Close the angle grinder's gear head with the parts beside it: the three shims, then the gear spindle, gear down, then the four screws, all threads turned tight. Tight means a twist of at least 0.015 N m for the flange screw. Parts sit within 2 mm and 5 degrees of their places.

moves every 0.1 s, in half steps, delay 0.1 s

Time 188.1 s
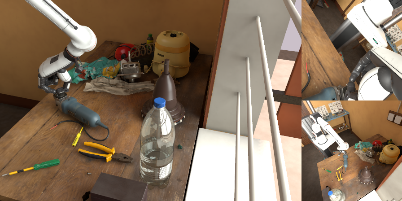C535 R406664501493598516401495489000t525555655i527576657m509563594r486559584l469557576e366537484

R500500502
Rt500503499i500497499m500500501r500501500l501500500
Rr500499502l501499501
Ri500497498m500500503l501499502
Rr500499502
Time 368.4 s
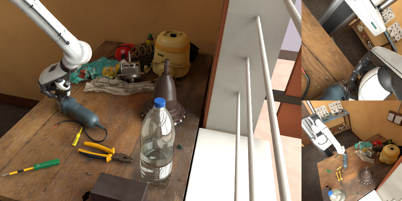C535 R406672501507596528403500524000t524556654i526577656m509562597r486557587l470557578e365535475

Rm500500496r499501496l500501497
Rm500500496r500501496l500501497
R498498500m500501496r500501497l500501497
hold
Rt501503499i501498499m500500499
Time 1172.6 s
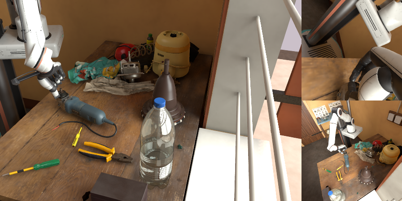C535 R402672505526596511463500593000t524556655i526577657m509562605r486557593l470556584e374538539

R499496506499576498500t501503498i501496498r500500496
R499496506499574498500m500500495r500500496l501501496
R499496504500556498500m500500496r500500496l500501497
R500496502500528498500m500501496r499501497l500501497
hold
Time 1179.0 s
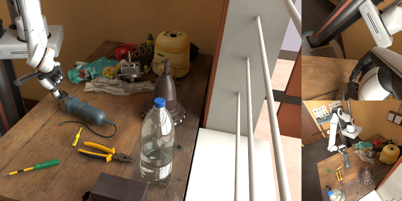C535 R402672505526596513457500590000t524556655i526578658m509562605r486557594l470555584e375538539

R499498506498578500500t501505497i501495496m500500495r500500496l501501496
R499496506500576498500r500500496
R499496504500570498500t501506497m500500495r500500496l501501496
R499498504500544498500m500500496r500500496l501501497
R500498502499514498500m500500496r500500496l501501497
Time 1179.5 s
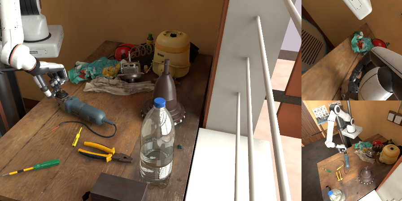C535 R402672505527596494524500597000t524556655i527577656m509562598r486557589l470557579e365532542

R500498502m500500496r499501496l500501497
Rm500500496r499501496l500501497
Rt501504498i500496498r500500498
R500498502500498500500t500501499i500499499m500500501r500500501l501499501
R500498502500492500500t500499500i500501500m500500503r500500502l501499502
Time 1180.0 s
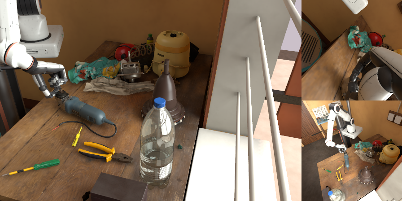C535 R402672505528596492526500597000t524556654i526577657m509562593r486557583l470558575e365532542

R498498500500466500500t500498500i500502500r500500502
R499498498500438500500
R500500498500424500500m500500503r500500503l500499502
R502502499500424502500i500501500m500500503l500499505
R502500499500422502500m500500503r500500503l500499506
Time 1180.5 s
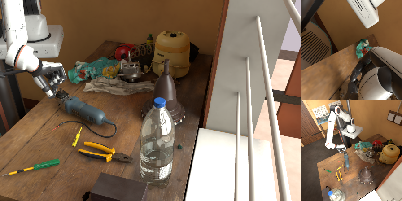C535 R402671505530595506479501598000t524554654i526580657m509562597r486557587l470557578e372537539

R502500499501426502500m500500503r500500503l501499504
R502500500501454502500m500500503r500500503l500500502
Rm500500503r500500503l500500502
Rm500500503r500500503
Rm500500503
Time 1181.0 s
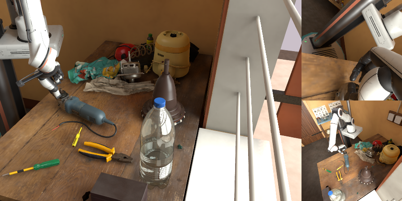C535 R402671505524595518441500581000t524554654i526580657m509561602r486557592l470556584e379540539

Rt500502500i500497500m500500503
Rt500505500i500495500
R500498502498508500500i500495500
R499500504498536500500t500499500i500499500
R499500506500562500500t501501499i501497498m499501500r499500499l500500499
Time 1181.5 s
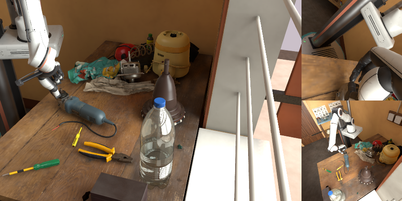C535 R402672505525596514451500587000t524556655i526578658m509561605r486557594l470556585e377539539

R499498504500574500500t501503498i501495497m500500497r499501496l501500497
R499498504500576500500t501506497i501494497m500499495r500500496l501501496
R499496506500578498500m500500495r500500496l501501496
R499496504499574498500m500500495r500500496l501501496
R497496503499546498500m500500495r500501496l501501497
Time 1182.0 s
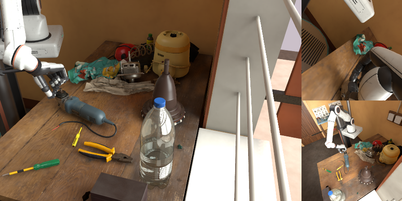C535 R402672505528596494520500598000t524556655i527577657m509561599r486557588l470557579e366533542

Rm500500496r500501496l500501497
R500496502500502498500t501506497m500500496r500501496l500501497
Rm500500496r500501496l500501497
Rt501505498i501496498
R500498502500498500500t500502499i500499499m500500501r500500501l500500501
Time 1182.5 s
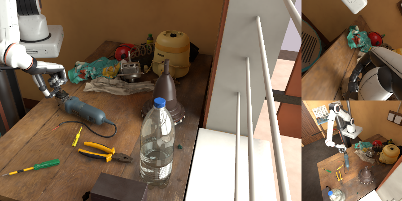C535 R402672504528596493527500596000t524556655i527577657m509561592r486559582l469559575e364532542

R500498502500490500500t500499500i500501500m500500503r500499503
R500498500498464500500t500498500l500499502
R500498500498438500500t500497500i500502500r500500501
R500500498500424500500t500498500i499503500m500500503r500500502l500499502
R500500498501420502500m500501505r500500503l500500502
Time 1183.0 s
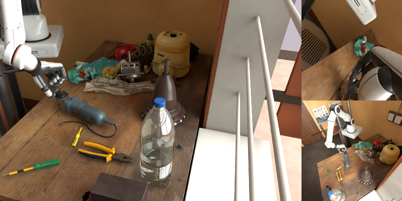C535 R402671505530595504486501599000t524553655i526579657m509561596r486558585l469557577e370536539

R502500499500422502500m500501505r500498504l500500502
R502500499500428502500m499502505r500498504l500500502
R502502500499456504500i500499499m499500503r500500503l500500502
R502500500499484504500m500500503r500500503l500500502
Rm500500503l500500502
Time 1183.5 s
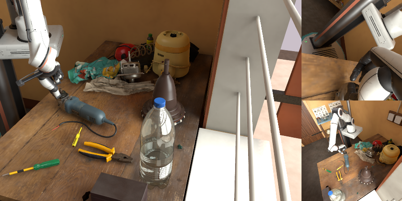C535 R402672505524596517440500580000t524553655i526581657m509562602r486556591l469557581e379539539

R500498502500500500500m500500503r499501502
R500500502r499501502l501499501
Rl501498502
Rt500503500i500497500l501498502
R500498502500502500500t500505500i501495500
R500498502500508500500t500505500i501495500m499500501
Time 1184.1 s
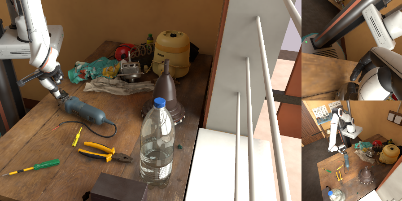C535 R402672505524596517440500580000t525555655i526579657m509561605r486557594l469555584e379539539

R499498504500534500500t500504500i501495500
R499500506500562500500t500501498i500498498m500500499r500500499
R499500506500576500500t500503497i500496497m501500496r500501496l501501497
R499498506500580500500t501505496i501495496m501500495r500500496l501501496
R499496506499578498500i501495497m500500495r500500496
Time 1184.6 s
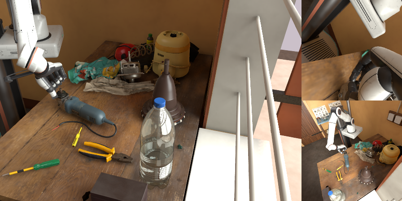C535 R402672505528596505484500599000t524556654i526577657m509561603r486557591l470556582e370536539

R499496504499574498500t501506497m500500495r500500496l501501496
R499496504500548498500m500500496r500500496
Rm500500496r500501496l501501497
Rm500500496r500501496l500501497
Rm500500496r500501496l500501497
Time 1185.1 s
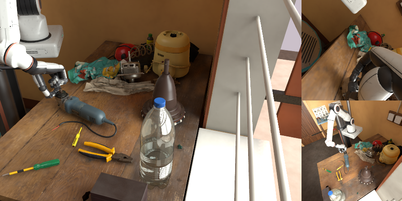C535 R402672505528596493527500596000t524556654i526577657m509562595r486557585l470558577e364532542

Rm500500496r500501496l500501497
hold
R500496502m500502498r499502498l500501498
hold
hold
R500496502498498500500t501503499i501497499
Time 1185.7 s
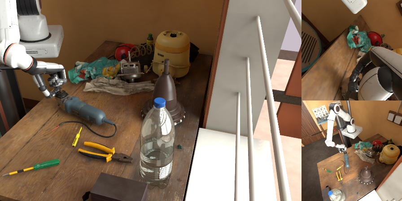C535 R402672505528596493527499596000t524556654i526577657m509563590r485560580l469559572e364532542

R500496502498492500500t500499500i500499500m500499500r500499500l500500501
R498496500500466500500i500501500
R498496500500440500500t500498500i500502500
R500500498500428502500t500498500i500503500
R502502499500426502500t500499500m500499504r500499503l501499502
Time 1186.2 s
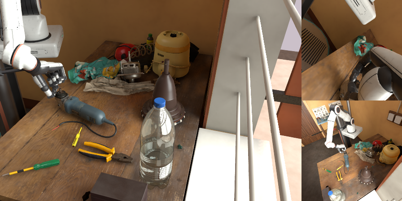C535 R402671505530595503489501599000t524554655i527579657m509563590r486559581l468559573e370535540

R502502499501424502500i499501500m500499508r501497504l501497506
R500500498501428502500m500500509r500499508l501498505
R502500500500456502500m500500505r500500505
Rm500500503r500500503l501498504
Rm499500503r500500503l501498504
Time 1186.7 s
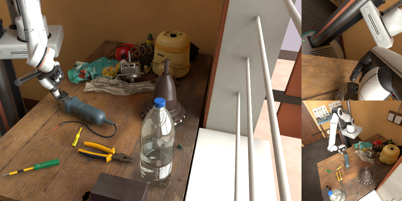C535 R402671505525595516444500583000t524553655i526580657m509561599r486557589l470556580e378539539

R500498500500500502500m499500503r500500503
Rm500500503r500500503l500500502
R500500502m500500503r500500502
Rt500503500i501496500m500501503r500500502l500500502
R500498502500502500500t500505500i501494500
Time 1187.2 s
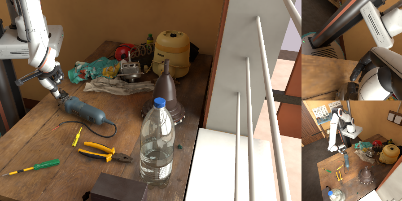C535 R402671505524596516444500583000t525554655i526580657m509561604r486557593l470555584e378539539

R500498502500508500500i501494499
R499498504500534500500t500500499i500498499m500500501
R499500504500560500500t500502498i500496497m500500499r500501499l501501499
R499500506498572500500t501504497i501494496m500500496r500500496l501501496
R499498506499574498500t501506497i501494496m500500495r500500496
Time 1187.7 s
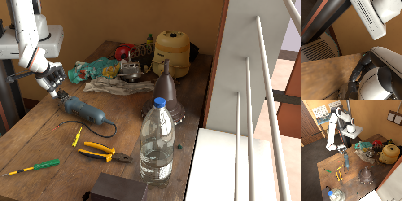C535 R402672505527596506480500598000t524555655i526577657m509562603r486557592l470556583e372537539

R499496506499574498500i501494497m500500495r500500496l501501496
R499498504500570498500m500500496r500500496l501501496
R499498504500544498500m500500496r500500496
Rm500500496r500501496l500501497
Rm500500496r499501496l500501497
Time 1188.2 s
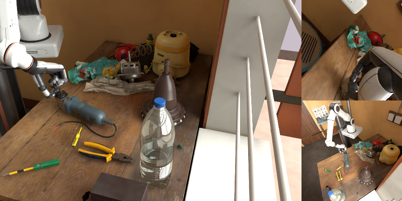C535 R402672504528596492527500596000t524555655i526577657m509562596r486557585l470557577e364532542

Rm500500496r499501496l500501497
Rt501505498i501496498
R500498502500498500500t500502499i500499499m500500501r500500501l500500501
R500498502500492500500t500499500i500501500m500500503r501500502
R500498502500466500500t500498500
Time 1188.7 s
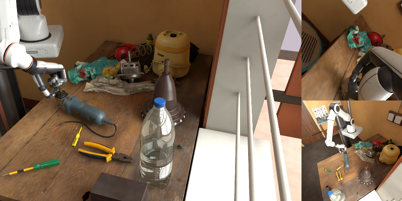C535 R402671505528596493525500597000t524555655i526577657m509562594r486558583l469558576e365532542

R498498500500440500500t500497500i500502500r500500501
R500500498500428500500t500498500i499503500m500500503r500500503l500499502
R502500499500424502500t500499500m500499505r499499503
R502500499500424502500t500501500i500501500m500498505r499499503l500499502
R502500499500428502500m499499505r500500503l500500502
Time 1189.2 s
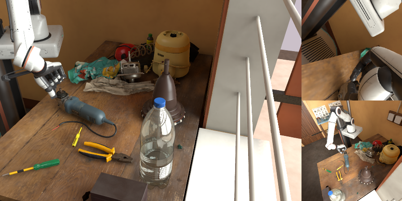C535 R402671505528595511460501592000t524553655i526581657m510561599r486557587l469557578e374538539

R502500499500456502500r500500503l500500502
Rm500501503r500500503l500500502
R500500502500498502500r500500503l500500502
Rm500501502r500500503l501500502
Rm500501502r500500503l501500502
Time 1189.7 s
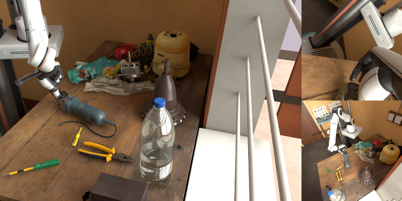C535 R402671505524596517443500582000t524554655i526581657m509561604r486557592l469557581e378539539

hold
R500500500l500499502
hold
R500500502
Rl501499501
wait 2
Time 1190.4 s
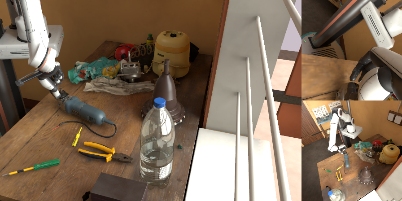C535 R402672505524596517443500582000t524554655i526581657m509562605r486557594l470555585e378539539

hold
R500498502500502500500t500505500i500494500
R500498502500508500500
R499498504500534500500t500505499i501494499
R499500504500560500500t500501499i500497498
R499500506500574500500t501503497i501496496m500500497r500501497l500501497
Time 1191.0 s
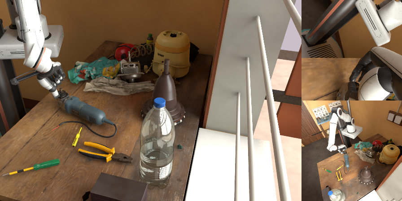C535 R402672505527596510466500594000t524556655i526577658m509562605r486557594l470555585e374538539

R499498506498574500500t501505496i501494495m500499495r500500496l501500496
R499498506499576498500i501494497r500500496l501501496
R499496504500570498500m500500495r500500496l501501496
R499496504500544498500m500500495r500500496l501501496
Rm500500496r500501496l500501497
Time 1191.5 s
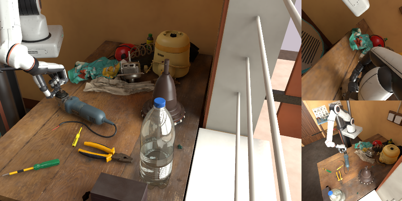C535 R402672505527596493526500596000t524556654i526577657m510561597r486557587l470557578e365532542

Rm500500496r499501496l500501497
Rm500500496r499501496l500501497
Rt501506497m500500496r500501496l500501497
Rm500501497r500501497l500501497
hold
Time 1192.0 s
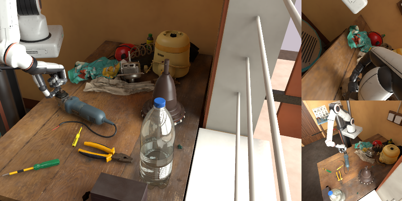C535 R402672505528596492527500596000t524556655i526577657m510562591r486558581l469559573e364532542

R500496502m500502498r499502499l500501499
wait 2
Rt501503498i501497498
R498496501500492500500t500499500i500499500m500499501r500499500
R498496501500466500500i500501500
R498498500500440500500t500498500i500502500
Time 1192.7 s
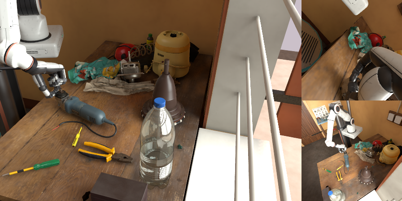C535 R402671505529596496515500599000t524555655i526577657m510563590r486559580l469560572e366533541

R500500498500428500500t500498500i500503500
R502500499500422502500t500499500m500499506r500500504l500499502
R502500499500422502500m499499508r500499505l501496505
R502502499500428502500m499500509l501497508
R502502500500456502500m499500508r500499508l500499505
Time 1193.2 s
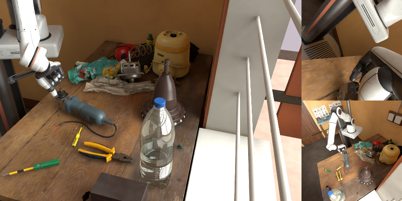C535 R402671505526595515448501586000t524553655i526580658m509561598r486558585l469556578e377539539

R501500502i499500499m500500506l501500503
R498498501500498502500r500500506l501500502
Ri500500499m500501502r500500503l501500502
Rt500503500i500497500m500501502r500500502l501499504
Rt500505500i500495500
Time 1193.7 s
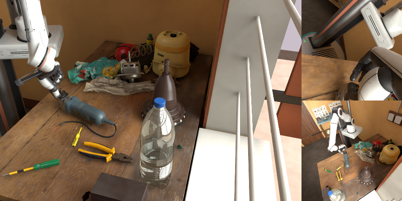C535 R402671505524596517443500582000t524554655i526580657m509562605r486557593l470556583e378539539

R500500502500508500500l500500502
R499500504500534500500t500500499i500499499
R499500504500560502500t501502498i501497498m500500499r500500498l500500498
R499498506500572500500t501504497i501495497m500499495r500500496l501500496
R499498506500578498500t501505497i501495497r500500496l501501496
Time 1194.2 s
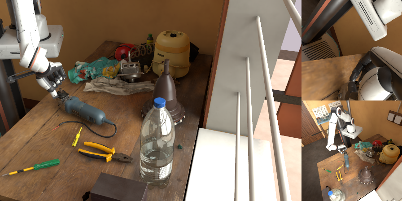C535 R402672505527596507478500597000t524556654i526578657m509561603r486557592l470555583e372537539

R499498506499578498500t501506497i501494497m500500495r500500496l501501496
R499498504498572500500m500500495r500500496l501501496
R499496504500546498500i501495497r500501496
Rm500500496r500501496l500501497
Rm500500496r500501496l500501497
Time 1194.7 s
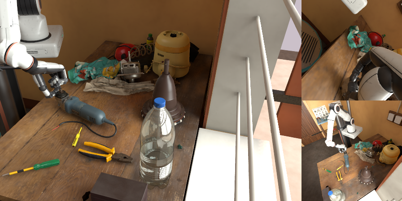C535 R402672505528596492527500596000t525556654i526577657m509561596r486558585l470557577e364532542

hold
Rt500505498i500496498m500500498r500501498l500500498
R498498501500498500500t500502499i500499499m500500501r500500501l500500501
R498498501500492500500t500499500i500501500m500500502
R500498502500466500500t500498500i500501500
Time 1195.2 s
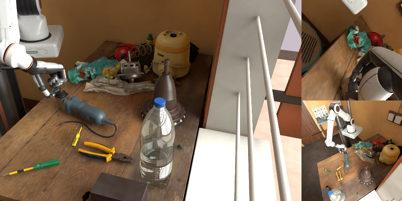C535 R402671505528596493524499597000t524556654i526578657m509561594r486558583l469558575e365532542

R500498500498438500500i500502500r500500501
R500500498500426500500m500500503r500499503l500499502
R500500498500422502500t500499500m500500507
R503502497500422502500r499499503l500499502
R502500499500428502500m499501506r499500503l500500502
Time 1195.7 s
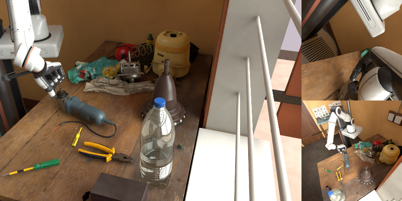C535 R402671505528595512459501591000t524554655i526580657m510561600r486557587l469557578e375538539

R502500500500456502500m499500503r500500503l500500502
Rm500500503r500500503l501500502
R500500500500498502500m500501502r500500503l501500502
Rm500501502r500500503l500500502
Rt500503500i500497500r500500503l501499504
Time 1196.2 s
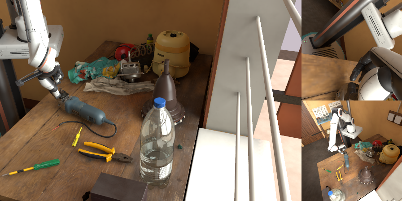C535 R402672505524596517442500581000t524554655i526580657m509562605r486557592l469557581e378539539

R499498504500502502500t500505500i500495500
R499498504500510500500i500495500
R499500504500534500500t500500499i500499499
R499500504500560500500t501502498i501497497m500500499r500501499l500500499
R499498504500574500500t501504497i501495496m500500496r500500496l500500496
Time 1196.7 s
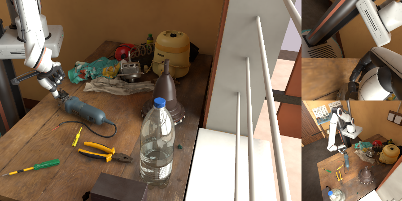C535 R402672505527596511464500593000t524555655i526578657m509562605r486557594l470556584e374538539

R499496506498576500500t501506497m500500495r500500496l501500496
R499496506499578498500m500500495r500500496l501501496
R499496504500572498500i501495497m500500495r500500496l501501496
R497496503500544498500m500500496r500500496
Rm500500496r500501496l500501497
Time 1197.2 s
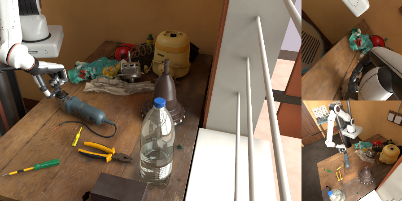C535 R402672505527596493526500596000t525556655i526577657m509562597r486557587l470557578e365532542

Rm500500496r500501496l500501497
R500498502i501494497m500500496r500501496l500501497
Rt501504498i501496498
R500498502500498500500t500501499i500499499m500500501r500500501l500500501
R500498502500492500500t500499500i500501500m500500503r500500503
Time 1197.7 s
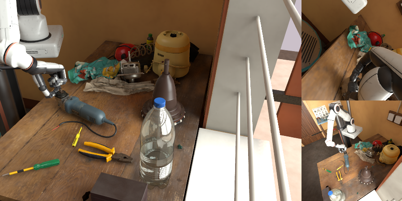C535 R402672505528596493527500596000t525556655i526577657m509562592r487558582l470558574e364532542

R498498501500466500500t500498500i500502500
R498498500500438500500r500500501
R500500498500424500500m500500503r500500503l500499502
R503502497500420500500i500501500r499501505l500500504
R503502497500424502500m500500503r499501505l500500504
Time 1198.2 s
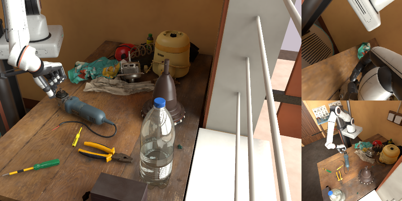C535 R402671505529595508472500596000t524554654i526580657m509562597r486558588l469557578e372537539

R502500499500428502500m499500503r500500503l500500504
R502500500500454502500m499500503r500500503
Rm500500503l500500502
R500498502500498502500m500500503r500499502l501499502
R500498502m500500503r500499502
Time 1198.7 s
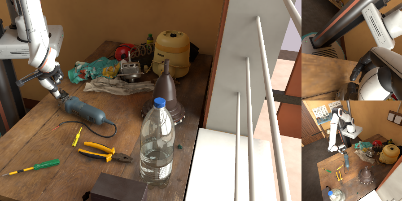C535 R402672505524596517441500581000t524554655i526580657m509561601r486558592l469557583e378539539

Rt500503500i500497500m500500504l501499502
R500500502500502500500t500505500i500495500
R500498502500508500500i500495500
R499498504500534500500t500500499i500499499
R499500506500562500500t501502498i501497498m500501499r500500498l500500499
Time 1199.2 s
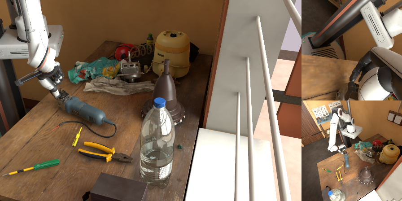C535 R402672505525596514452500587000t524556655i526578657m509561605r486557594l470556585e377539539

R499498504500574500500t501504497i501495497m500500496r500500496l500500496
R499496504498578500500t501506497i501495497m500500495r500500496l501501496
R499498506498580500500m500500495r500500496l501501496
R499498506500572498500m500500495r500500496l501501497
R499496504500546498500i501494497m500500496r500500496l501501497
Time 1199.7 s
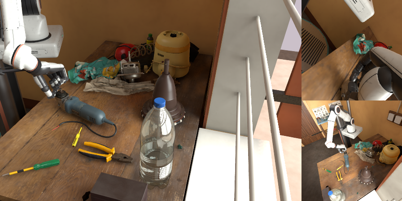C535 R402672505527596494520500598000t524556654i526577657m509562598r486557588l470557579e366533542

Rm500500496r500501496l500501497
Rm500500496r500501496l500501497
Rm500500496r500501496l500501497
Rt501505498i501496498
R498498501500498500500t500502499i500499499m500500501r500500501l500500501
